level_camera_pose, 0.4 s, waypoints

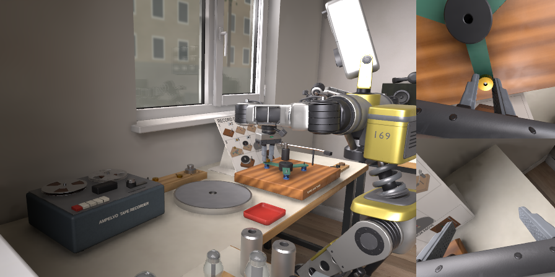R 504 220 1683, -24 83 51, 90 0 43, 110. L 278 356 1383, 0 100 0, -92 0 -38, 24. Base. Camera 1172, 0 19 98, 100 -1 0
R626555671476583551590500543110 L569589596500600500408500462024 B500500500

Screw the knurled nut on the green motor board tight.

L569589596500600500401500515014
